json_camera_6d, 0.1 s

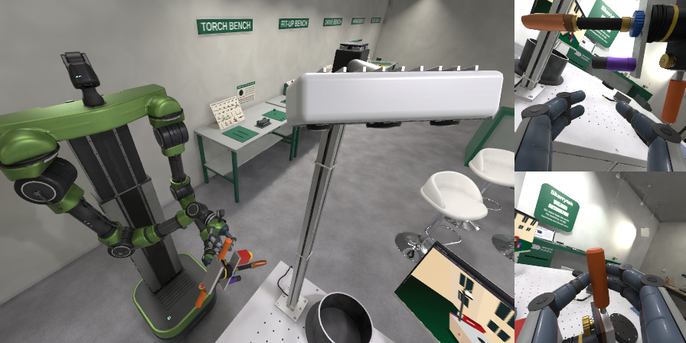R -120 274 773, 35 40 -85, -86 -21 -46, 17, tips 0 -20 144, 12 14 145, -12 15 145. L -151 481 976, 63 43 -65, -70 -4 -71, 43, tips 0 31 145, 12 -29 146, -12 -30 146. Base. Camera 1866, 1 -81 -59
{"right": {"position": [-0.120, 0.274, 0.773], "rotation": [0.363, -0.893, -0.267, -0.862, -0.213, -0.459], "gripper": 0.017, "thumb": [0.000, -0.020, 0.144], "index": [0.012, 0.014, 0.145], "middle": [-0.012, 0.015, 0.145]}, "left": {"position": [-0.151, 0.481, 0.976], "rotation": [0.334, -0.901, -0.275, -0.701, -0.042, -0.712], "gripper": 0.043, "thumb": [0.000, 0.031, 0.145], "index": [0.012, -0.029, 0.146], "middle": [-0.012, -0.030, 0.146]}, "base": [0.000, 0.000, 0.000]}

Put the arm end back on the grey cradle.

{"right": {"position": [-0.120, 0.271, 0.771], "rotation": [0.359, -0.895, -0.265, -0.864, -0.211, -0.456], "gripper": 0.002, "thumb": [0.000, 0.011, 0.128], "index": [0.012, -0.007, 0.135], "middle": [-0.012, -0.006, 0.135]}, "left": {"position": [-0.200, 0.486, 0.922], "rotation": [0.347, -0.896, -0.277, -0.796, -0.126, -0.591], "gripper": 0.043, "thumb": [0.000, 0.031, 0.145], "index": [0.012, -0.029, 0.146], "middle": [-0.012, -0.029, 0.146]}, "base": [0.000, 0.000, 0.000]}
